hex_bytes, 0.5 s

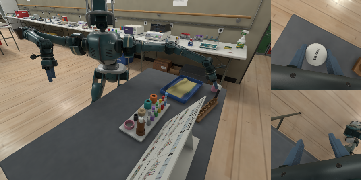R -535 420 779, -1 98 -18, -26 17 95, 60. L 637 539 900, 50 85 -18, -35 1 -94, 44. Base. Camera 1333, 1 55 84, 100 -1 0

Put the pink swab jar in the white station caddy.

80080080080080080074084B8915DF7F07F08169FE800800800
